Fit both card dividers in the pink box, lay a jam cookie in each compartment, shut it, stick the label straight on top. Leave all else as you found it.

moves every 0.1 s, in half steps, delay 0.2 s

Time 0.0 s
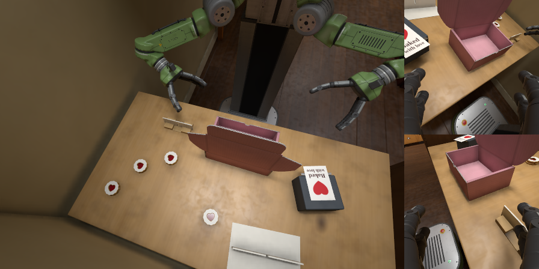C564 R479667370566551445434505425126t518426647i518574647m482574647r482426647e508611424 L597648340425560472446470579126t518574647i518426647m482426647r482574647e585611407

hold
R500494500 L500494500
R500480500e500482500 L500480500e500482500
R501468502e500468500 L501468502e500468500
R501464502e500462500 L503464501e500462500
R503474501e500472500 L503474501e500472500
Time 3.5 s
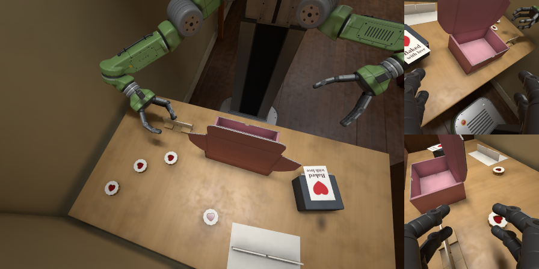C564 R457660336566551445434505425060t518462647i518538647m482538647r482462647e480607408 L597641340425560472446470579126t518574647i518426647m482426647r482574647e585605407

B524507500
B536510500
B546513501
B553515501
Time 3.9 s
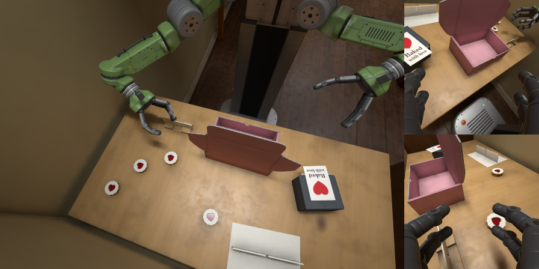C564 R457660331566550444433504425060t518462647i518538647m482538647r482462647e479607399 L597641336425560471446471579126t518574647i518426647m482426647r482574647e585605399

B557517501
B557516500
B553515500
B545513500
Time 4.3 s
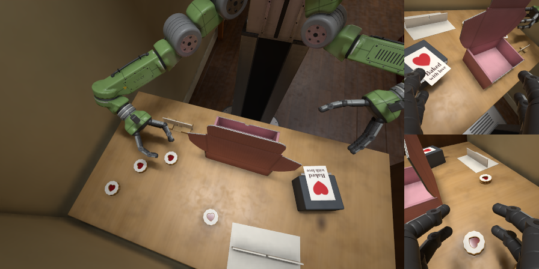C564 R456660306566551445434505425060t518462647i518538647m482538647r482462647e479607376 L596641311425560472446470578126t518574647i518426647m482426647r482574647e584605375

B536510500
B525507500
B512503500
hold
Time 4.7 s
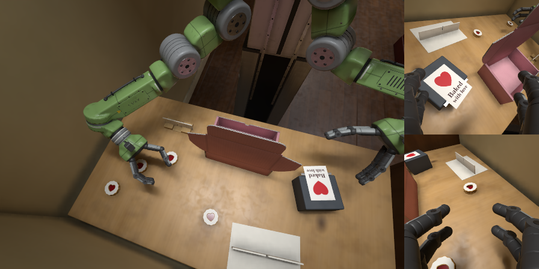C564 R456661288566551445434505425060t518462647i518538647m482538647r482462647e478607360 L596642292425560472446470578126t518574647i518426647m482426647r482574647e583604359

hold
hold
hold
hold
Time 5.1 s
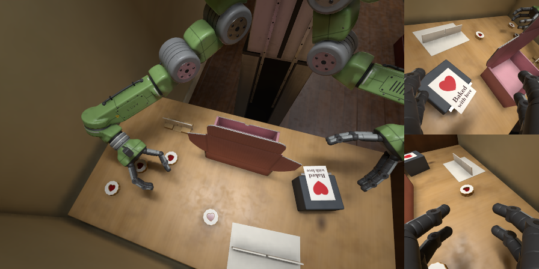C564 R455660287566551445434505425060t518462647i518538647m482538647r482462647e478607359 L595641292425560472446470579126t518574647i518426647m482426647r482574647e583604359

hold
hold
hold
hold
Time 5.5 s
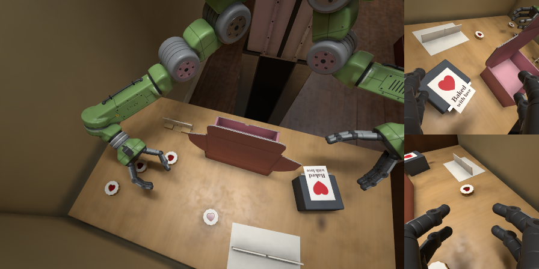C564 R455660286566551445434505425060t518462647i518538647m482538647r482462647e478607359 L595641291425560472446470579126t518574647i518426647m482426647r482574647e583605359

L494508487496506499500t500498500i500502500m500502500r500498500
L484520465493512498500t500493500i500507500m500507500r500493500
L472534442489520498500t500488500i500512500m500512500r500488500
L463542428487524498500t500489500i500511500m500511500r500489500
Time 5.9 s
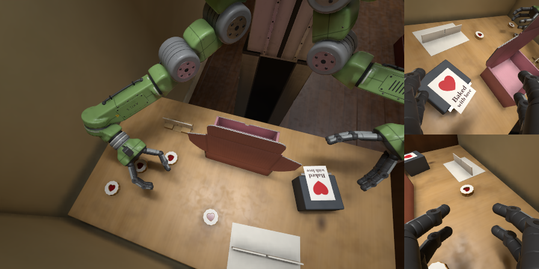C564 R455660287566551445434505425060t518462647i518538647m482538647r482462647e478607359 L594642290425560473448471580126t518573647i518427647m482427647r482573647e586609358

L455544418485528494500t500491500i500511500m500511500r500489500
L451542417485530492500t500494500i500511500m500511500r500489500
L446538417486530490500t500495500i500511500m500511500r500489500
L443536418487528487500t500495500i500511500m500511500r500489500
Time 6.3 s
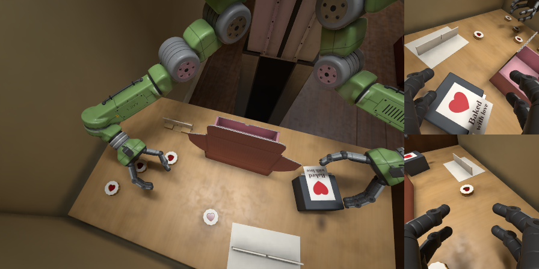C564 R455660287566551445434505425060t518462647i518538647m482538647r482462647e478607359 L586651275422560482463480591103t518560647i518441647m482441647r482559647e597619351

L439534419488528483500t500494500i500511500m500511500r500489500
L437532420488528483500t500492500i500511500m500511500r500489500
L435528421489528480500t500492500i500511500m500511500r500489500
L435526421490528478500t500491500i500512500m500512500r500488500
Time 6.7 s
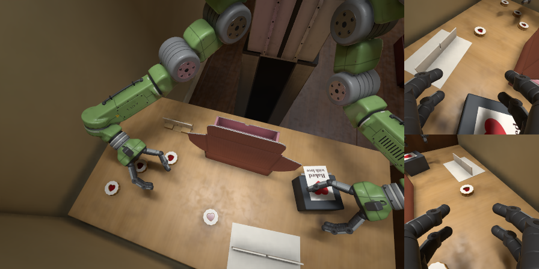C564 R455660287566551445434505425060t518462647i518538647m482538647r482462647e478607359 L574658258426566493482490598083t518553647i518454647m482454647r482546647e602622335

L433524421490528478500t500491500i500512500m500512500r500488500
L431524422490528478500t500491500i500512500m500512500r500488500
L434524425490528478500t500490500i500505500m500505500r500495500
L438524430490526478500t500488500i500506500m500506500r500494500
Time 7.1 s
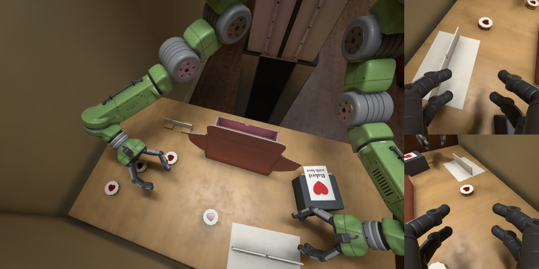C564 R455660287566551445434505425060t518462647i518538647m482538647r482462647e478607359 L561664242435576504501496600058t518542647i518467647m482467647r482533647e600619314

L455526450492520484500t500488500
L473526471494510489500t500496499i500509498m500509498r500491498
L490520491498504494500t500486495i500523492m500523492r500477492
Lt500497499i500503499m500503499r500497499
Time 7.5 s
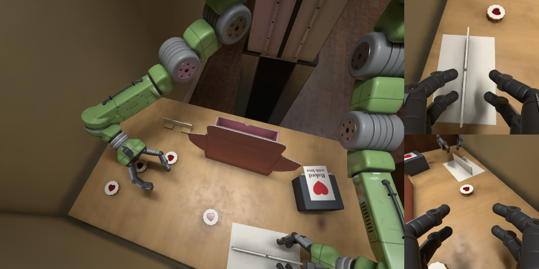C564 R455660286566551445434505425060t518462647i518538647m482538647r482462647e478607359 L550670229447584510518500598038t518528647i518474647m482474647r482526647e594614299

Lt500499501i500494502m500494502r500506502
Lr500513504
Lt500502501
hold
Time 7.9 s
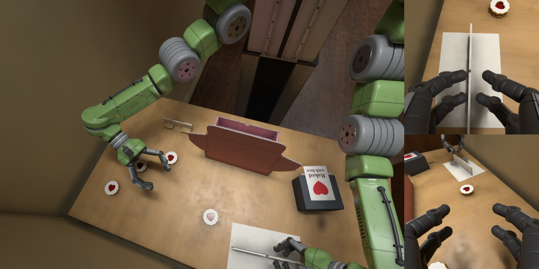C564 R455660287566551445434505425060t518462647i518538647m482538647r482462647e478607359 L549672229448585510519500598029t518524646i518480646m482480646r482520646e593613299

L496506501t500495500i500505500m500505500r500495500
L488522502r500495500
L478538503i500506500m500506500r500495500
L472548503t500495500i500506500m500506500r500495500
